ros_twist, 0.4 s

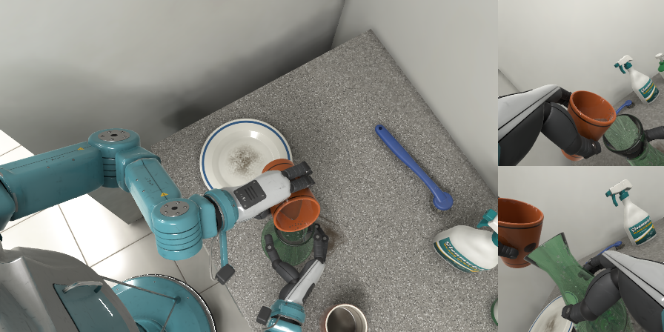R 493 3 125, 15 96 -23, 99 -15 0, 67, tips 15 7 124, 21 86 125, 4 92 125. L 507 45 268, 48 -5 -87, -88 -7 -48, 64, tips 15 -5 124, 21 -85 125, 4 -85 125. Camera 350 -88 1082, 14 25 -96, 86 -50 0

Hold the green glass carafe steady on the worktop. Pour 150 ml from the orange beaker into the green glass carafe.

right_twist: {linear: {x: 0.000, y: 0.000, z: 0.000}, angular: {x: 0.00, y: 0.00, z: 0.00}}
right_gripper: {position: 0.052}
right_thumb: {thumb_x: 0.000, thumb_y: 0.000, thumb_z: 0.000}
right_index: {index_x: 0.000, index_y: 0.000, index_z: 0.000}
right_middle: {middle_x: 0.000, middle_y: 0.000, middle_z: 0.000}
left_twist: {linear: {x: 0.001, y: 0.000, z: 0.003}, angular: {x: -0.07, y: 0.01, z: 0.00}}
left_gripper: {position: 0.050}
left_thumb: {thumb_x: 0.000, thumb_y: 0.000, thumb_z: 0.000}
left_index: {index_x: 0.000, index_y: 0.000, index_z: 0.000}
left_middle: {middle_x: 0.000, middle_y: 0.000, middle_z: 0.000}
